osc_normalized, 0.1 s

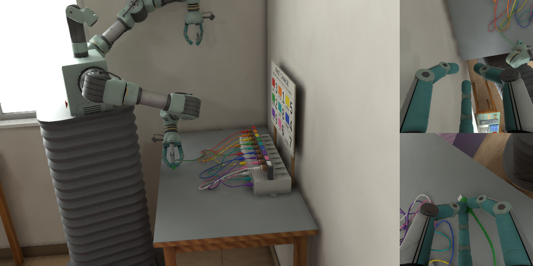R 329 -145 53, -20 -58 -79, 25 75 -61, 7, tips 0 -8 141, 13 2 143, -13 2 144. L 600 178 527, 0 0 -100, 0 -100 0, 30, tips 0 23 147, 20 -11 147, -20 -11 147. Camera -118 -1737 902, 32 86 -39, 93 -37 -7

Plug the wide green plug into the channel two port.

[0.003, 0.003, 0.004, 0.003, 0.000, 0.011, 1.00, 0.000, 0.000, 0.000, 0.000, 0.000, 0.000, 0.000, 0.000, 0.000, 0.000, 0.000, 0.000, 0.000, 0.000, 0.000, 0.57, 0.000, 0.000, 0.000, 0.000, 0.000, 0.000, 0.000, 0.000, 0.000]
